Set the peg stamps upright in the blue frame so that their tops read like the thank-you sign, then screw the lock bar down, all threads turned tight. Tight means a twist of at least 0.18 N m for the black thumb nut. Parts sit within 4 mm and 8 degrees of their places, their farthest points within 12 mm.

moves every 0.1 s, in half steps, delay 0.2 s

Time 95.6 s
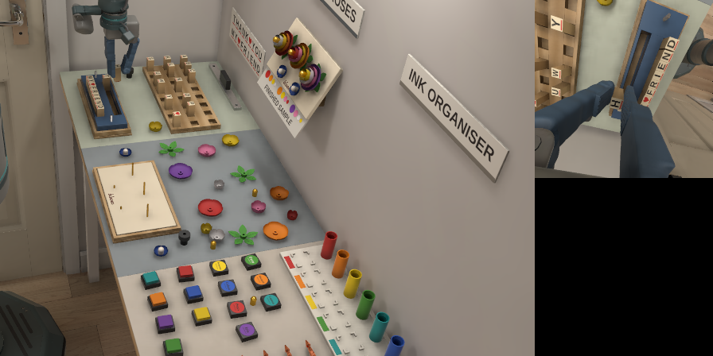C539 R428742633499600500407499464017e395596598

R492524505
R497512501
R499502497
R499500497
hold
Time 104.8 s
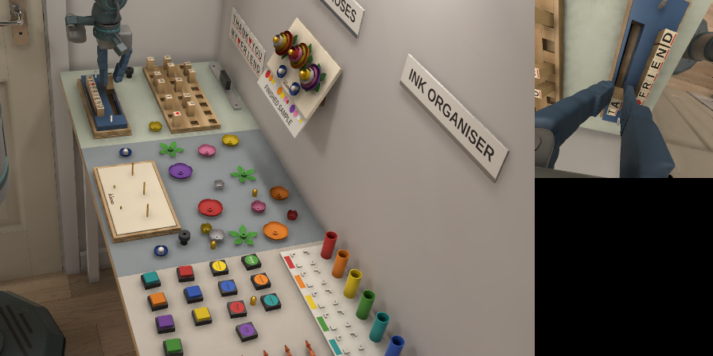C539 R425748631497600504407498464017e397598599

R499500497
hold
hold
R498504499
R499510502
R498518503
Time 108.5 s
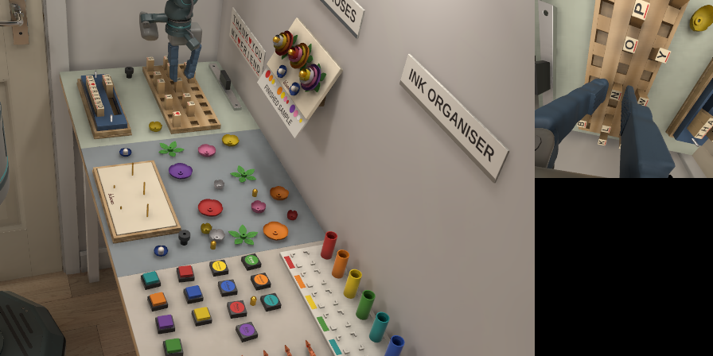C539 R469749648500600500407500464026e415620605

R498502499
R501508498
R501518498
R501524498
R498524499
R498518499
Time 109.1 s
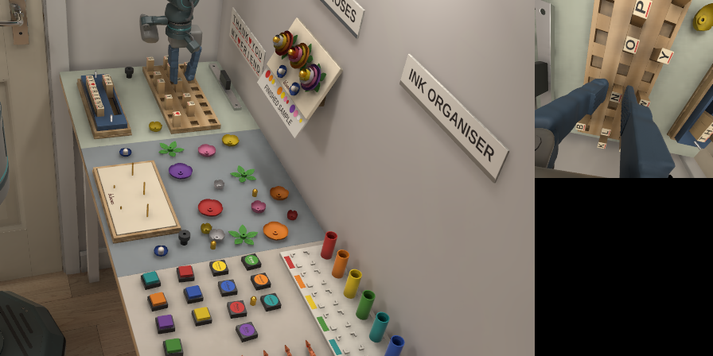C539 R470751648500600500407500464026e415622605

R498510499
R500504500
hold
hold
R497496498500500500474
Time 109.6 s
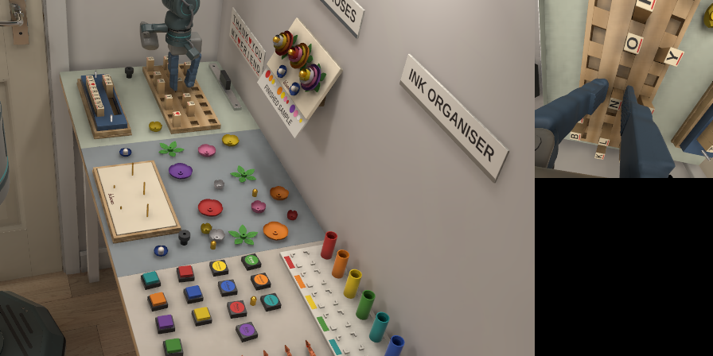C539 R470756649500600500407500464026e417625606

hold
R498498499
hold
hold
R499498497
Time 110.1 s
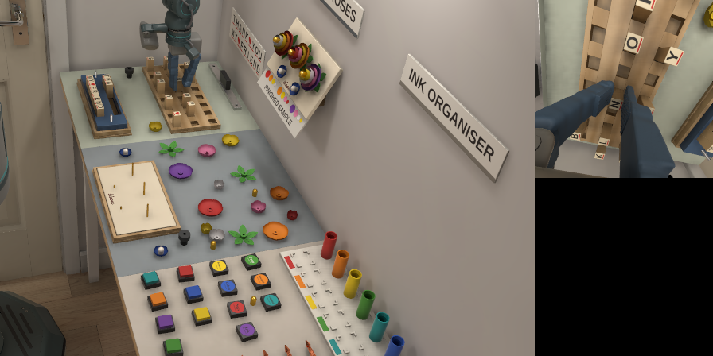C539 R470756649500600500407500464017e417625606

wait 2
R498486499
R498470499
R498446499
R496430495
R483434489
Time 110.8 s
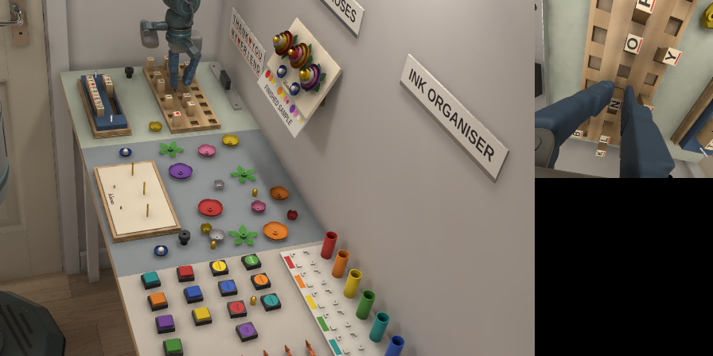C539 R470753649500600500407500464017e416623606

R468450480
R441474465
R420490454
R402500445501500503500
R397500442
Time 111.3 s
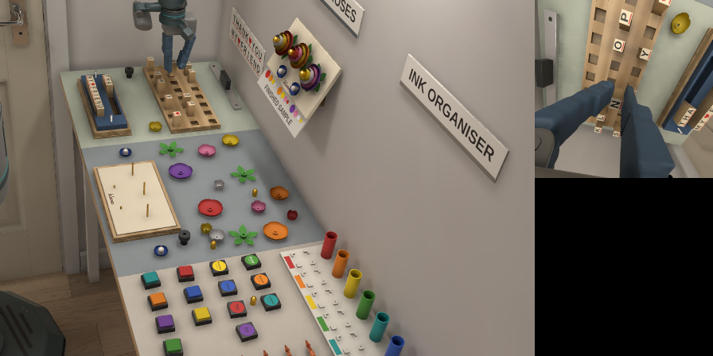C539 R463740645500600500407500464017e409611601

R396500439
R400502441498498503500
R412506452
R430512465
R454522483
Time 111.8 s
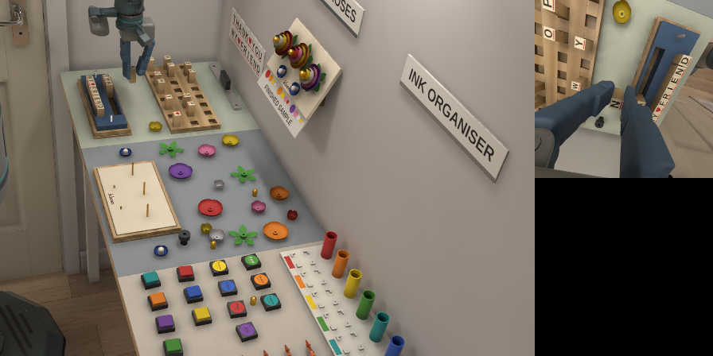C539 R438741630499600500407499464017e399597596

R474530496
R490526501
R497514501
hold
R499500497
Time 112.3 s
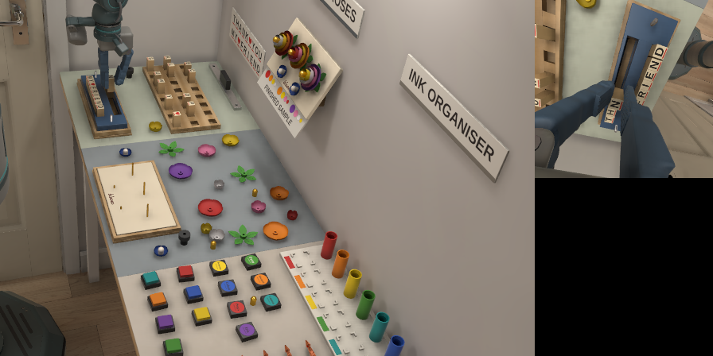C539 R427747626498600499407498464017e397598598

hold
hold
hold
R497504501
R497510501
R499518502
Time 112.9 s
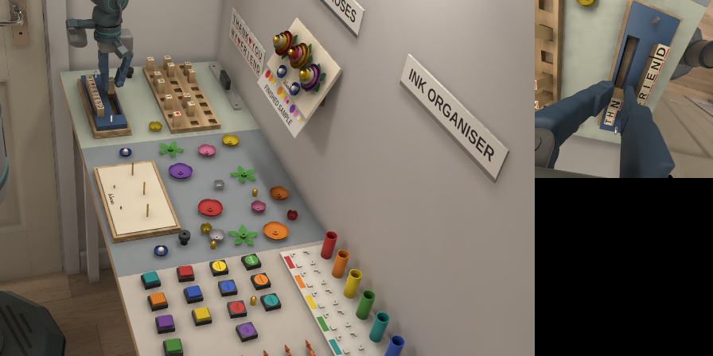C539 R427748626498600499407498464017e398598598

R498520503
R496522502
R496520502
R497514501
R499504502500500500510
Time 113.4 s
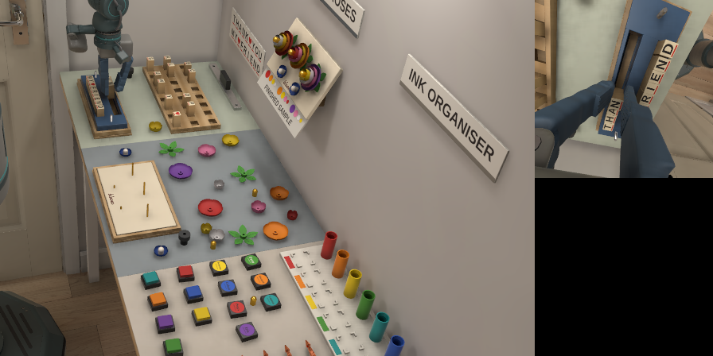C539 R427753627498600499407498464017e400602601

R498498499500500500509
hold
hold
hold
hold
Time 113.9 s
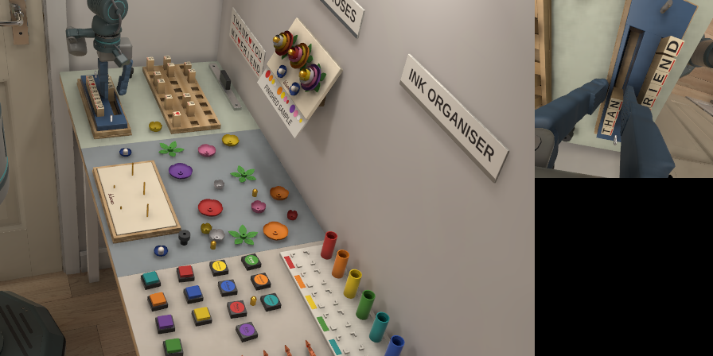C539 R426755628498600499407498464026e401604602

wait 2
R498486499
R497474498
R499458502
R506452509
R521462530
R533482552503500499500
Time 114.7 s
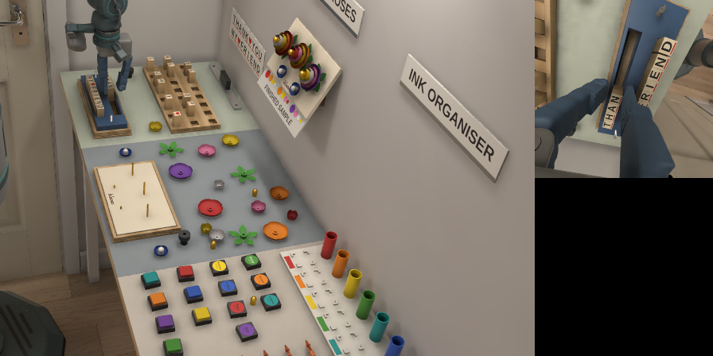C539 R426751628498600499407498464026e398600600

R547496575
R556498587503500499500
R559498594
R559496594504502500500
R561496595
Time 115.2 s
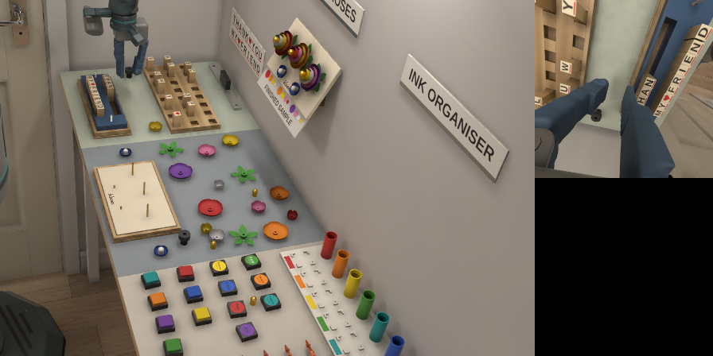C539 R436746643498600501407499464026e399604604

R562496593506500499500
R557498590
R550500581504500498500
R538506560
R526512538
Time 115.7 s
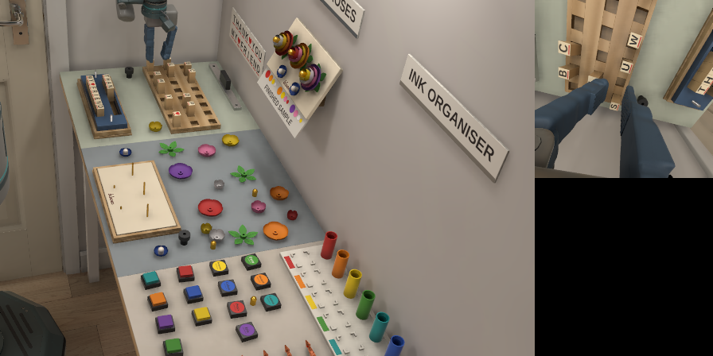C539 R452746668498600503407499464026e405618613

R511512516
R502508504503502499500
R499502497
R500502496
hold
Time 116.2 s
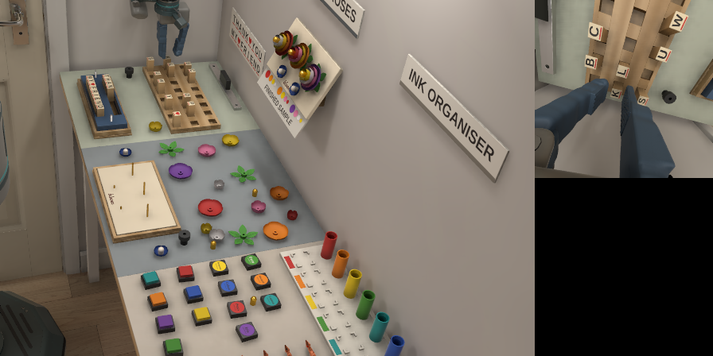C539 R458748677498600504407500465026e407628618

R499498497
hold
hold
R499502497500498500500
R501508498
R501518498
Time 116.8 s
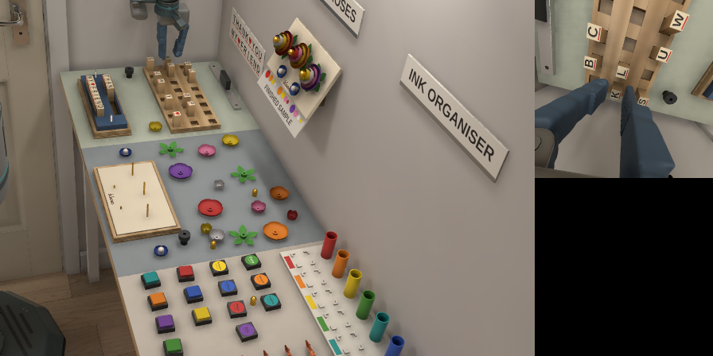C539 R458749677498600504406500465026e407628618

R499524497
R499522497
R501516498
R501510498
hold
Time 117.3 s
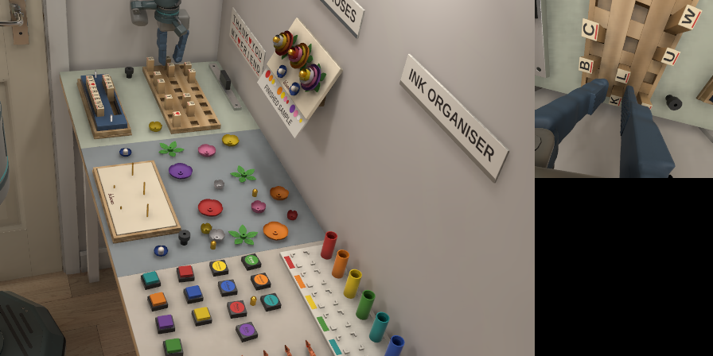C539 R458754677498600504407500464026e409632619

R498498499
R498496499500500500474
R499498497
hold
hold
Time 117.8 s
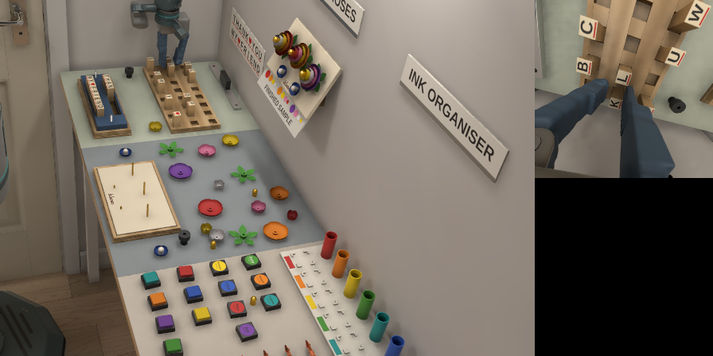C539 R459756678498600504407500464025e409633619

hold
hold
R499486497
R499472497
R499448497
R498434496
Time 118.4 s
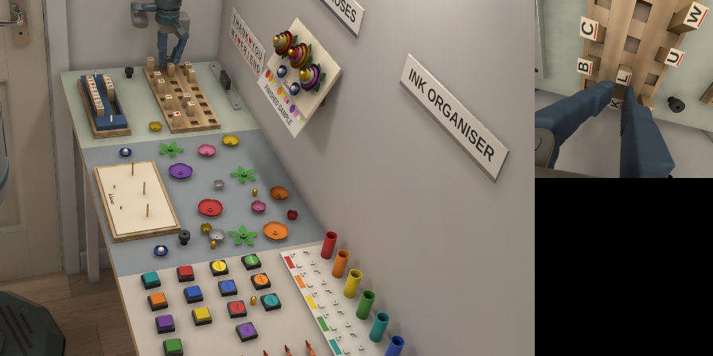C539 R459754677498600504407500464017e409633619

R495432485
R489448469
R479470444
R469488421
R464498404
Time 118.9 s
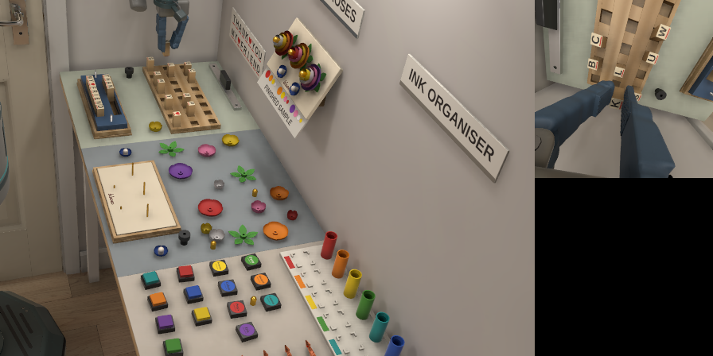C539 R457741673498600504407500464017e406622615

R460500394501500503500
R460500392
R458500393
R458500393496498502500
R456500394
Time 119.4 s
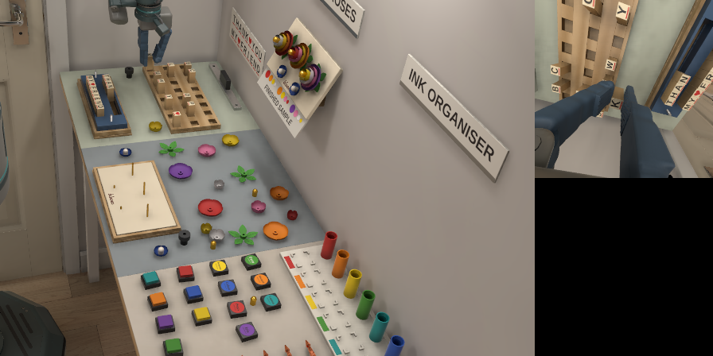C539 R448741648498600505407500464017e403606603

R450498402
R445498415
R445504441
R450512466
R466524490499500502500
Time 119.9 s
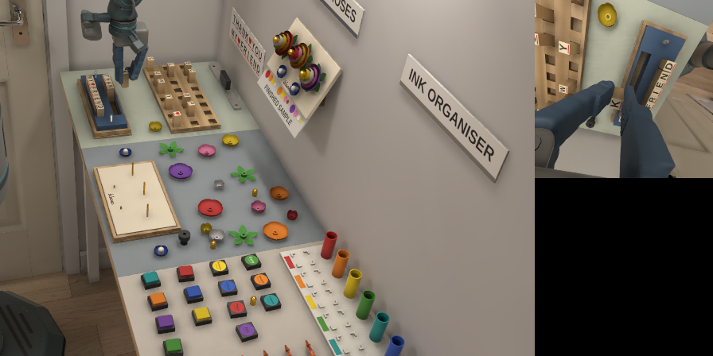C539 R435741624497600504407499464017e400596592

R479530503
R491524504
R497512501
R498502499
R498500499
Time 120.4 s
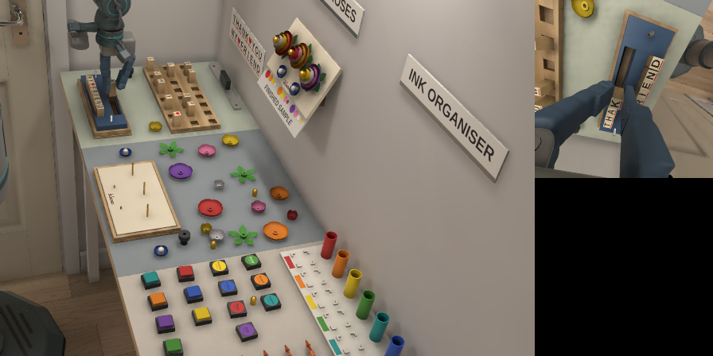C539 R429747622496600504407498464017e400597594

hold
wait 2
R497504501
R497512501
R496518502
R498520503
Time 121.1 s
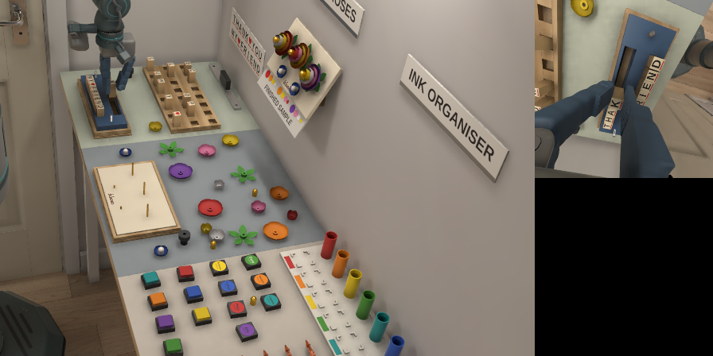C539 R428748622496600504407498464017e400598595

R497522505
R498520503
R497512501
R498504499500500500510
R498500499500500500509
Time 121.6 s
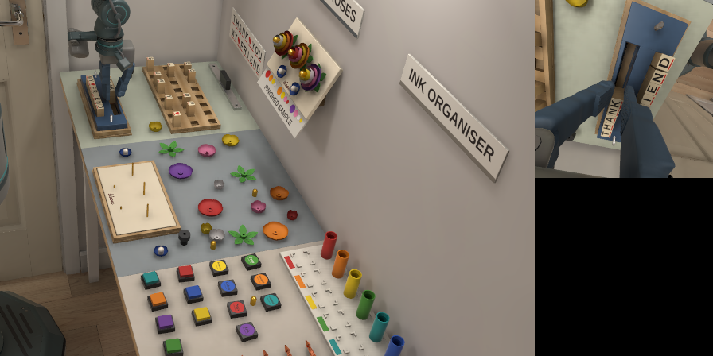C539 R428754624496600504407498464017e403602598

R498498499
hold
hold
hold
hold
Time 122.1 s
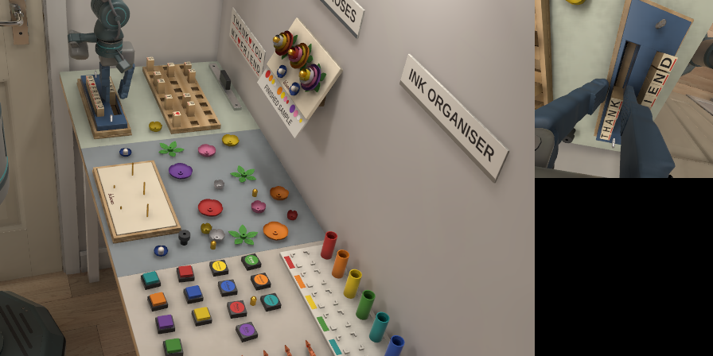C539 R428755624496600504407498464026e403603599

hold
R497486498
R498474496
R503458495
R513454491
R536464485
R561482475498500499500
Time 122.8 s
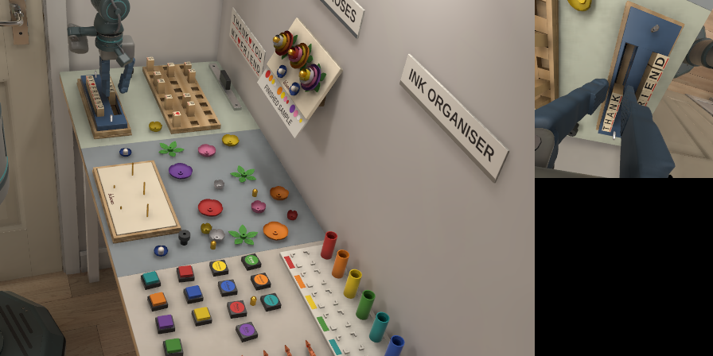C539 R428749623497600504407498464026e401599596

R586496465497500498500
R599498459
R607498458498500496500
R606498456
R599498459498502496500
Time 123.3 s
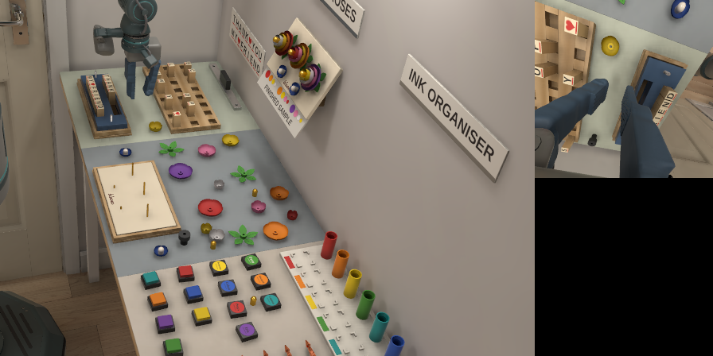C539 R448746615497600503407498464026e407600589

R590500462498502496500
R569506473498500496500
R544512483498500496500
R519510493
R504506498
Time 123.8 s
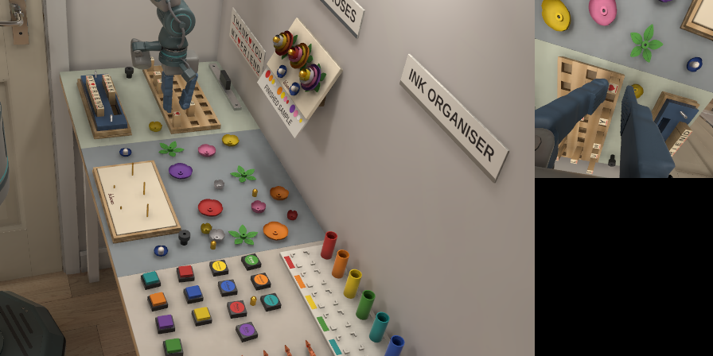C539 R471747606499600501407499464026e418607582

R497502501
R497502501
hold
hold
hold
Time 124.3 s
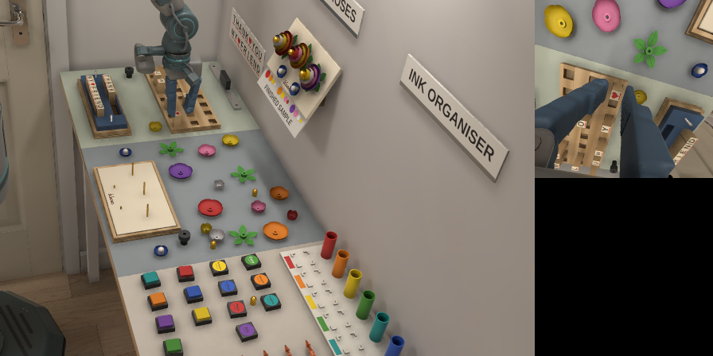C539 R473749605500600501407500464026e420609582

hold
hold
R496496502
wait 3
R497504501
R497510501
R497518501
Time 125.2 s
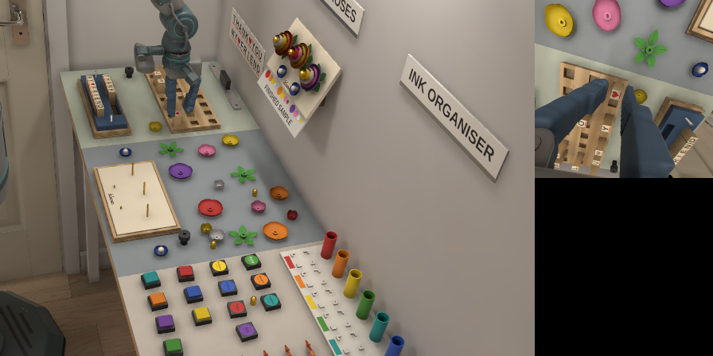C539 R472749606500600501407500464026e420609582

R498524499
R498524499
R500518500
R497510501
hold
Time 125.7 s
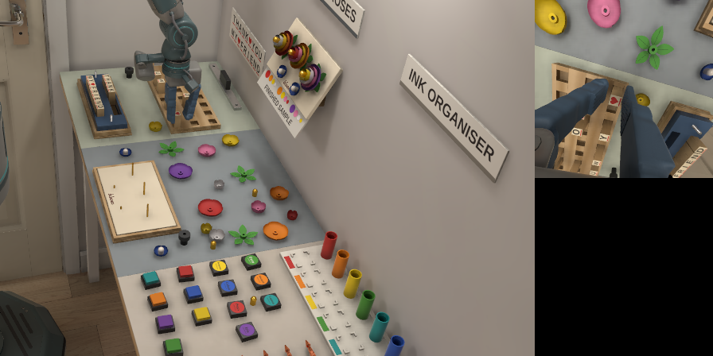C539 R473755606500600500407500464026e422612583

R497498501
R498498499500500500474
hold
hold
hold
hold
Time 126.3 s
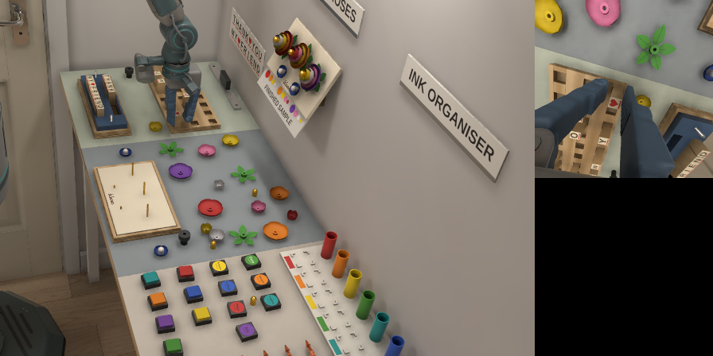C539 R473756606500600500407500464024e423614584

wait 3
R497486501
R497472501
R498450499
R496436500
R486434503
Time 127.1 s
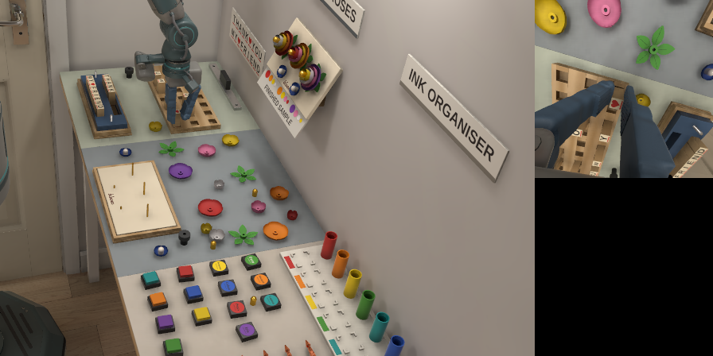C539 R473754606500600501407500464017e422612583

R471448508
R447470514
R423488517499500502500
R402498524
R394500525
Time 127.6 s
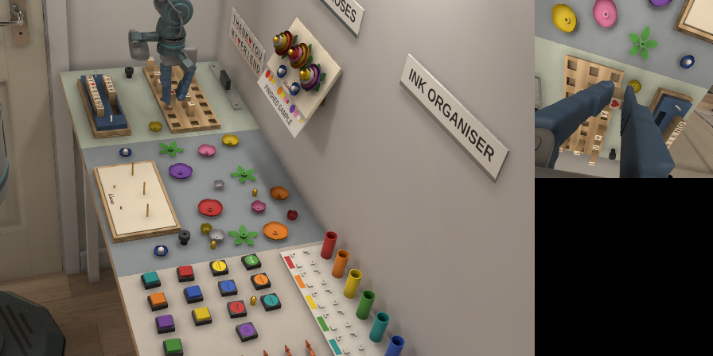C539 R467741607500600501407500464017e414602582

R390500525501498503500
R392502524
R410506523
R428514521
R454524516501500503500
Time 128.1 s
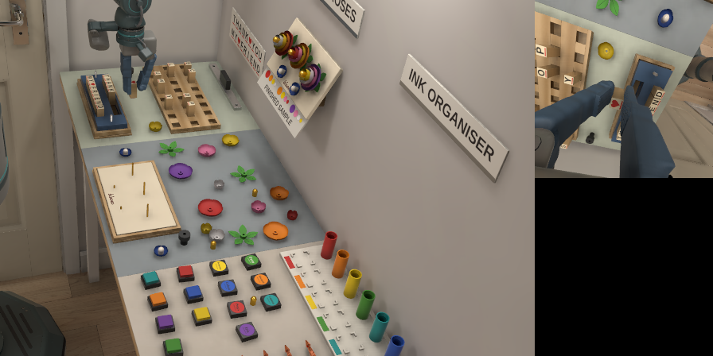C539 R441741614499600500407499464017e402595587

R475530513
R491524506
R497512501
hold
R498500499
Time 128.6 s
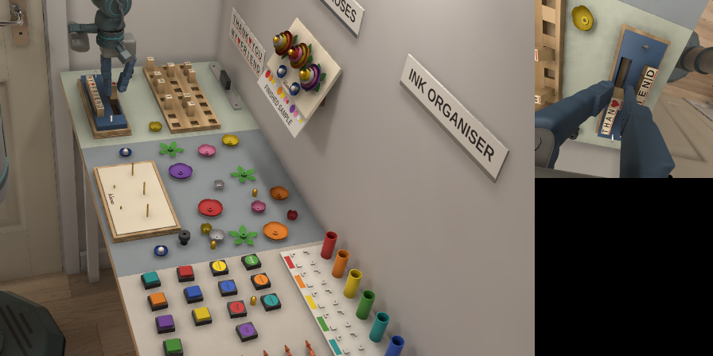C539 R430747618498600500407498464017e400597594

hold
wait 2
R499498497
hold
hold
R499498497
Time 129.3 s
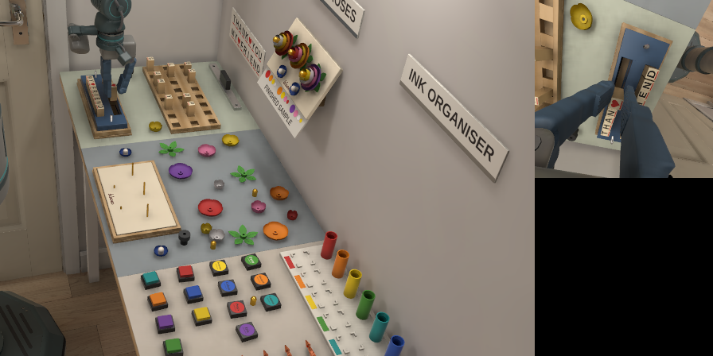C539 R430748618498600500407498464017e401597594

hold
R499498497
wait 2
R498504499
R498512499
R499518502
R498520503
R495520504
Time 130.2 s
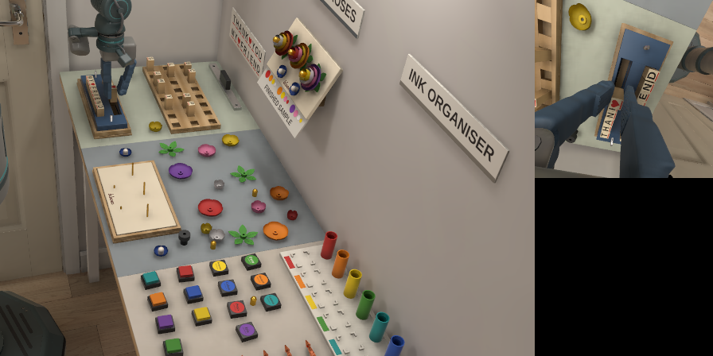C539 R430750618498600500407498464017e402598594

R495520504
R496512502
R498504499500500500510
R498500499500500500509
R498498499
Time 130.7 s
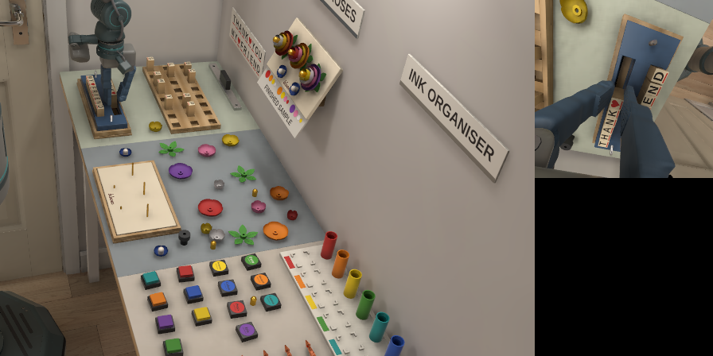C539 R430755619498600500407498464017e404602597

R497498498
hold
hold
hold
R498486499
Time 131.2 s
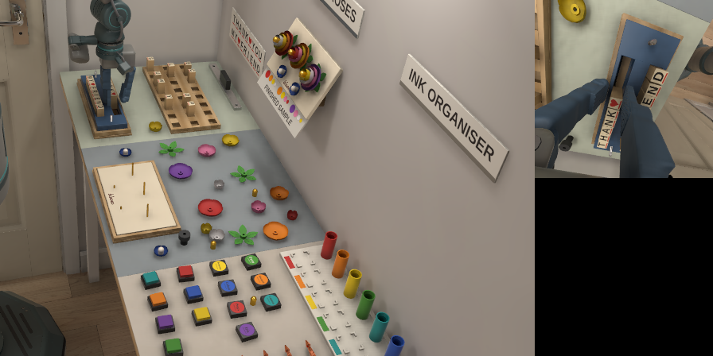C539 R429755619498600500407498464026e404603598

R498472499
R504458498
R514452500
R539464506
R565482510
R590496514499502497500
